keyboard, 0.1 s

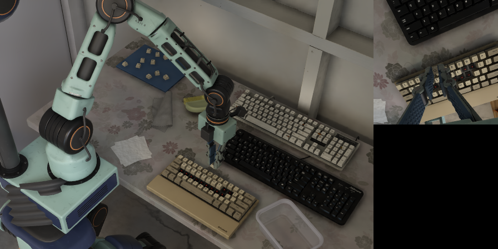R 88 1258 1096, -1 100 1, 72 1 -70, 12. Base. Camera 1332, 0 71 70, 100 0 0

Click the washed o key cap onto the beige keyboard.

> d7 f4 s18 q2 x12
